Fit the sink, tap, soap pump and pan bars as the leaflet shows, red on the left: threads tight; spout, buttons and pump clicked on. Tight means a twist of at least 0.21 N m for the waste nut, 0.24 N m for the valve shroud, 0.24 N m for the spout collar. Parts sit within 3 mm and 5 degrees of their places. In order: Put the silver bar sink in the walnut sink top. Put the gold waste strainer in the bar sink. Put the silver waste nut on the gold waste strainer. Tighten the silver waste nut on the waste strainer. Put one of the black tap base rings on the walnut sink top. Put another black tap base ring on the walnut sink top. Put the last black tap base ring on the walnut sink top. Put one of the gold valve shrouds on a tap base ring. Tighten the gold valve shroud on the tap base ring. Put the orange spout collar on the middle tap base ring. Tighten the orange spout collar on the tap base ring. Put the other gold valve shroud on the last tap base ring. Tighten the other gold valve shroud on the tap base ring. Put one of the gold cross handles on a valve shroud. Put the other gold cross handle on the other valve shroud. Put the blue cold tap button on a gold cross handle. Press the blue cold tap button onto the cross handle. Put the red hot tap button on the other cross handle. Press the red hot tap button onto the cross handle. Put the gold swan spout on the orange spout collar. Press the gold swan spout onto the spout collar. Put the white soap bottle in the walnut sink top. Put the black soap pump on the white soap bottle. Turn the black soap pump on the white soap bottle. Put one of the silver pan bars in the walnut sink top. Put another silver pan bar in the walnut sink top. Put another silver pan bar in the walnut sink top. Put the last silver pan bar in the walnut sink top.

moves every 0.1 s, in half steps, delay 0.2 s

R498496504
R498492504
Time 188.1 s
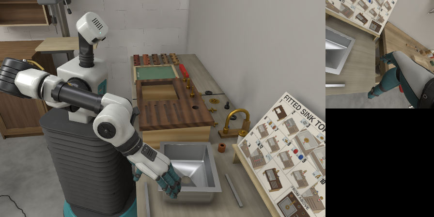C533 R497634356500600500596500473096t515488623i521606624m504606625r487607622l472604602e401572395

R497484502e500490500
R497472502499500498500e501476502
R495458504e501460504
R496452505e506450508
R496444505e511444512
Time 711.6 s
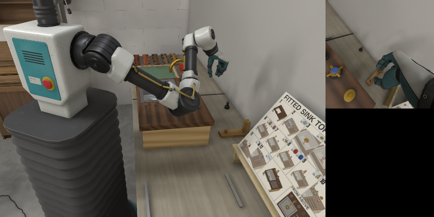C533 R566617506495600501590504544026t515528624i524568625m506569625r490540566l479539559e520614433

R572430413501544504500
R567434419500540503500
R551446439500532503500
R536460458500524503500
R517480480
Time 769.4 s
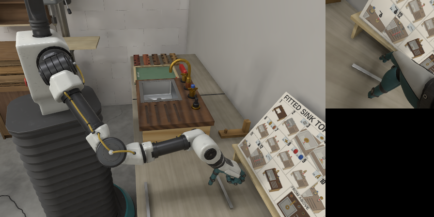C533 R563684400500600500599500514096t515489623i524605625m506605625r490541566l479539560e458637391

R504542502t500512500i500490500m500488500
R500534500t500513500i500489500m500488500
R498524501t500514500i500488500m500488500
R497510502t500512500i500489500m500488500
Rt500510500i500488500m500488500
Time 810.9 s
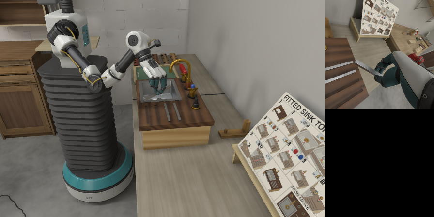C533 R496619466501600499572499431007t515534624i523556626m507556625r490543556l478542551e425628500

R497582562500428500500t502519493i498490496
R497578560502430499500
R498576557502432499500
R496564548502444499500
R498554537500458497500
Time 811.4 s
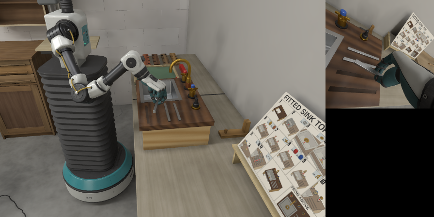C533 R495642481501600499599499489007t515534624i523556626m507556625r490543556l478542551e406638494

R498546521500476497500
R500540510503492498500
R499524506
R500506503
hold
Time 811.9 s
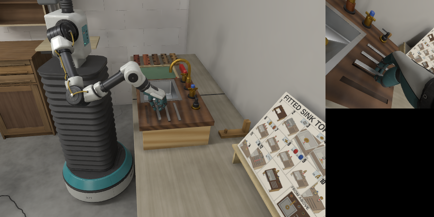C533 R495655487503600500599497515007t515534624i523556626m507556625r490543556l478542551e399641494

hold
R497500502500502500500
R494504502501502502500
R494508502501502502500
R498504501
R500502503
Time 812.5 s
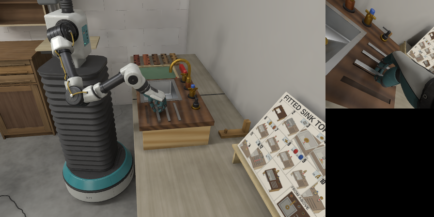C533 R495658488502600502599498513007t515534624i523556626m507556625r490543556l478542551e398642494

R501500504
R500500503
hold
R498496501
hold
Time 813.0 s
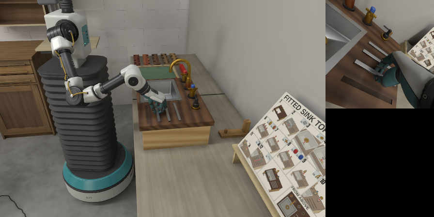C533 R495659488502600502599498513007t515534624i523556626m507556625r490543556l478542551e398643495

hold
Rt501510497i499495498m499495498
Rt499500500i500499500m500499500
R498488501t500498500i500502500m500502500
R498478501t500496500i500504500m500504500
R497462502t500494500i500508500m500508500r500499502l500499501
R498448504t500497500m500506500r500497503l501498505
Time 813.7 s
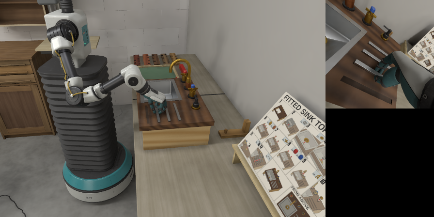C533 R495659487502600502599498513009t515533625i523557626m507557626r490543556l478542551e398643494

R500418503i500504500r500498506l500499504
R498394501r500499504l501498504
R498378501r500500503l500499504
R498382504r500500502l501499504
R498406504r500500502
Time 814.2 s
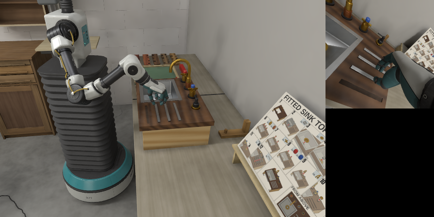C533 R495647487502600502599498513020t515529624i523565626m507564626r490540561l478540555e403637491

R498432504r500500502
R498464501r500500502
Rr500500502
hold
hold
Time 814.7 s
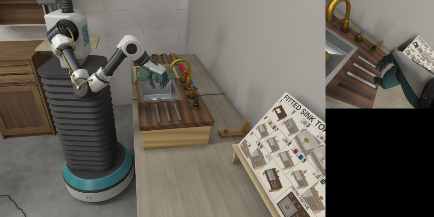C533 R495624487502600502599498513020t515529624i523565626m507564626r490540565l479539559e412629489

R498496504
R498484504e499488498
R498468504e499470498
R500450503e500454500
R498442504e501446502
R498444504e500448500
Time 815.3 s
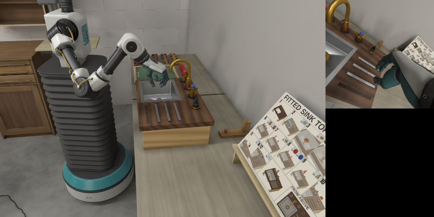C533 R495621487502600502599498513020t515529624i523565626m507564626r490540566l479539559e412627490

R498450501e497450500
R498460501e494454499
R498474501e490466497
hold
hold
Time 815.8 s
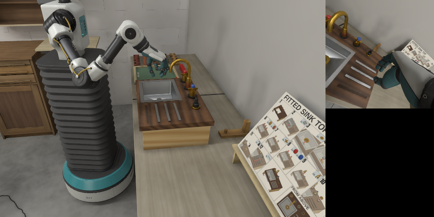C533 R495609487502600502599498513020t515529624i523565626m507564626r490540566l479539559e413615491

hold
hold
hold
R498494504 B500501501
B499506507
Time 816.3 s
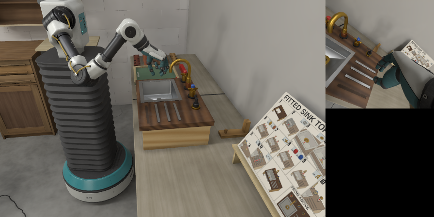C533 R495608487502600502599498513020t515529624i523565626m507564626r490540566l479539559e412613491

B497515518
B494526532
B492536544
B490545555
B488550562
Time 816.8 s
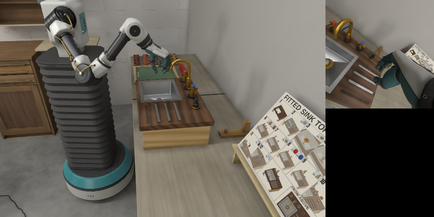C533 R499608498502600503598498518020t515529624i523565626m507564626r490540566l479539559e416613499

B486555568
B486557571
B486556570
B486553567
B487549561
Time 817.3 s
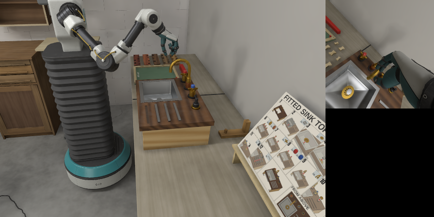C533 R510608553501600502592498538020t515529624i523565626m507564626r490540566l479539559e429613539

B490543554
B492534543
B495524530
B497514517
hold
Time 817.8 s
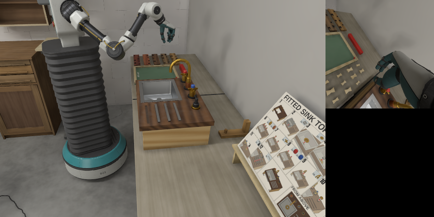C533 R507607616501600502581498559020t515529624i523565626m507564626r490540566l479539559e433613577

hold
hold
hold
hold
hold
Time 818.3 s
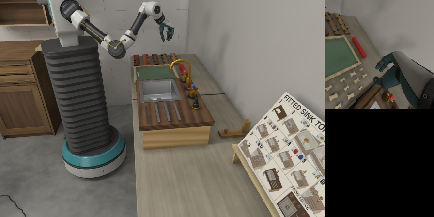C533 R506608622501600503579498561020t515529624i523565626m507564626r490540566l479539559e433613583

hold
hold
hold
R496512498500512500500
R493530498501528502500
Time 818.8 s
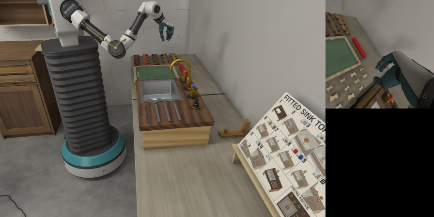C533 R506607623501600503579498561020t515529624i523565626m507564626r490540566l479539559e433613583

R492554496500546503500
R492568493501558504500
R492578489501566504500
R492582489501568504500
R492586489501570504500
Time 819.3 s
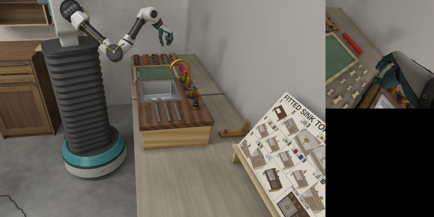C533 R505615622500600503590499543020t515529624i523565626m507564626r490540566l479539559e427621586

R492586489501570504500
R490586487499572506500
R490584487499570506500
R492584489499570506500
R492586489501570504500
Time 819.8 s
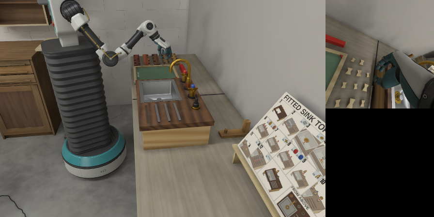C533 R504639618498600506598503479020t515529624i523565626m507564626r490540566l479539559e417633598

R492586489501570504500
R490586487501570504500
R493582488499570506500
R493582488499570506500
R492578489501568504500
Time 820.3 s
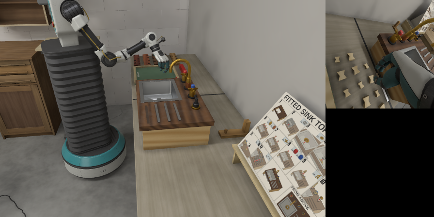C533 R502659615497600508573508432020t515529624i523565626m507564626r490540566l479539559e412637610

R492572489502562503500
R492556493501550502500
R494538495500534503500
R496516498498518501500
hold
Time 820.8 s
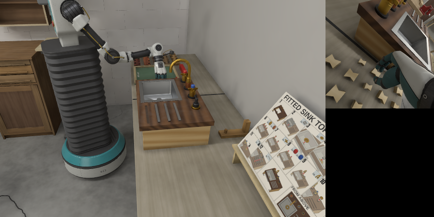C533 R501679612498599510525511404020t515529624i523565626m507564626r490540566l479539559e417634616

R497496500
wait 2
Rt504502500i501504500m500501500
Rt527513497i503525501m500512503r500499504l500500502
Rt546532485i503550492m500543503r498509534l500500514
Rt545548469i502561480m498572488r494550554l492521540
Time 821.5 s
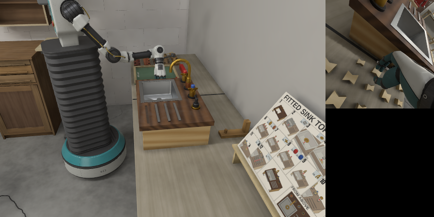C533 R501683612498599510514510401021t516529624i524566626m507564626r490540566l479539559e418633617

Rt520555458i500551472m497565479r493595532l483564536
Rt496545463i500528480m498543475r494594495l479577512
Rt490526478i500511490l487556489
Rt495509492i500505495m499514488r500516486l497520489
Rt497497506i501497503m499488505r500499500
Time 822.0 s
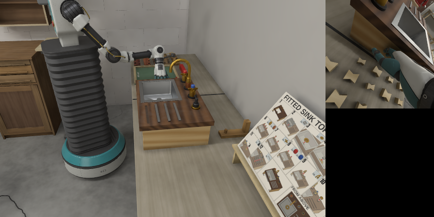C533 R500683613498599511514511402028t567592582i526635606m505636617r483627613l462596603e418633618

Rt492488515i501487511m500431507r503451517l503482510
Rt482482517i502483513m500402472r507408493l512439506
R497498500500500500500t475482512i501482511m501424441r507411454l517424473
Ri501486508r510453441l513447453
Rt491494503i501490504r502491465l508483460
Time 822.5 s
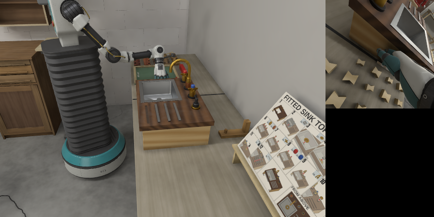C533 R501683611498599510514510401000t551591589i528626613m505569619r480583620l465590604e418633617

Rt498498500m500500494l503500484
R497496500t500498500m500500498r499501495l501501495
R497504500r499501495
R497518500
R497528502
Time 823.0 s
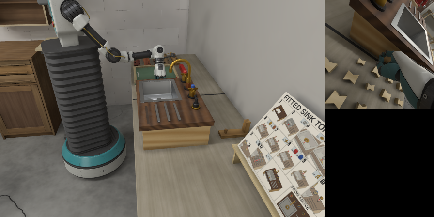C533 R501683612498599510514511402000t533579595i529610621m505540565r491537563l478537556e418633617

R497532502
R498532501
R497534500
R493530500
R487524500
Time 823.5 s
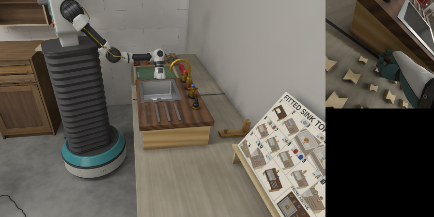C533 R500690612498599510514511402000t533578595i529610621m505540564r490538558l478538555e418633618

R479516498
R470506497
R462498496
R459498496i499499501
R459498496
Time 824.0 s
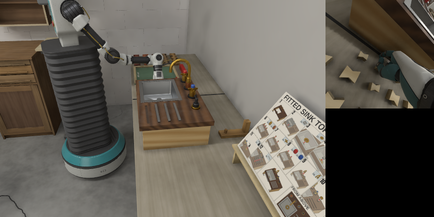C533 R497696611499599510514511402000t533578595i529610621m505540564r490538558l478538555e415635617

R462496496i499500501
R460496497
R462496496
R461498495i500501499
R461498495
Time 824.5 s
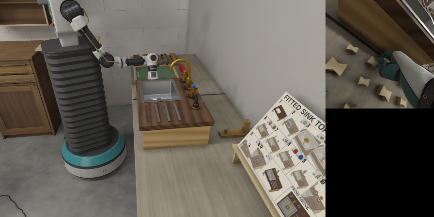C533 R488696610499599511514511402000t533578595i529610622m505540564r490538558l478538555e406640613

R459498496
R462496496i499500500
R462496496
R462496496i499499500
R465494497
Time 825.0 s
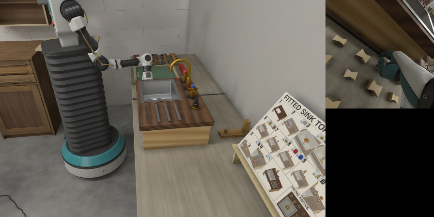C533 R479696609499599511514511402000t533578595i529611621m505540564r490538558l478538555e397644610

R470488497
R479478498
R490468500
R484462499497500500500
R466460495494500499500
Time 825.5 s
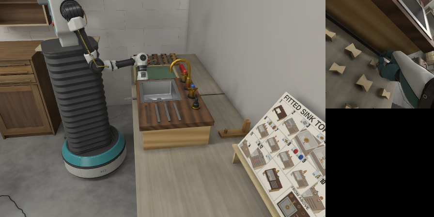C533 R472695608499599511514511402000t533578595i529610621m505540564r490538558l478538555e390647607

R440466490493500500500i501500500
R425474487492500499500
R420484480492500499500
R422486474490500500500
R435488461492498499500
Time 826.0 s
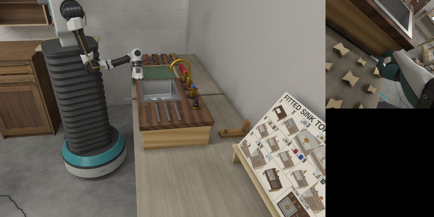C533 R461686605499600506514506401000t533578595i529610621m505540564r490538558l478538555e382648605

R457492443494498499500
R477494433497500500500
R492496436
R497496457498500501500
R500498480
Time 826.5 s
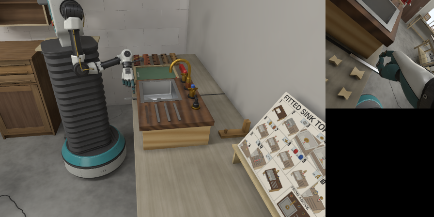C533 R448684594500600501515501401000t533578595i529610621m505540564r490538558l478538555e369648593

hold
hold
hold
hold
R501498502
